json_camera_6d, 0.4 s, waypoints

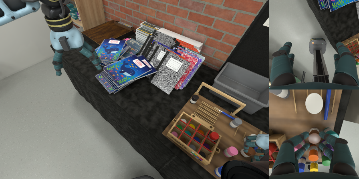R 548 283 594, 0 63 78, 75 52 -42, 25, tips 19 -20 131, 19 21 131, -19 21 131, -19 -21 131. L -192 -82 443, 0 63 77, 98 -17 14, 112, tips 19 66 131, 19 -66 131, -19 -66 131, -19 66 131. Base. Camera 718, 0 -63 -78
{"right": {"position": [0.548, 0.283, 0.594], "rotation": [0.664, -0.578, 0.474, 0.747, 0.516, -0.418], "gripper": 0.025, "thumb": [0.019, -0.020, 0.131], "index": [0.019, 0.021, 0.131], "middle": [-0.019, 0.021, 0.131], "ring": [-0.019, -0.021, 0.131]}, "left": {"position": [-0.192, -0.082, 0.443], "rotation": [-0.215, -0.757, 0.617, 0.977, -0.166, 0.136], "gripper": 0.112, "thumb": [0.019, 0.066, 0.131], "index": [0.019, -0.066, 0.131], "middle": [-0.019, -0.066, 0.131], "ring": [-0.019, 0.066, 0.131]}, "base": [0.000, 0.000, 0.000]}

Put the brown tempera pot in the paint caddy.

{"right": {"position": [0.549, 0.293, 0.606], "rotation": [0.664, -0.580, 0.472, 0.748, 0.514, -0.420], "gripper": 0.009, "thumb": [0.019, -0.012, 0.129], "index": [0.019, 0.010, 0.129], "middle": [-0.019, 0.010, 0.129], "ring": [-0.019, -0.012, 0.129]}, "left": {"position": [-0.192, -0.082, 0.443], "rotation": [-0.215, -0.757, 0.617, 0.977, -0.166, 0.135], "gripper": 0.112, "thumb": [0.019, 0.066, 0.131], "index": [0.019, -0.066, 0.131], "middle": [-0.019, -0.066, 0.131], "ring": [-0.019, 0.066, 0.131]}, "base": [0.000, 0.000, 0.001]}
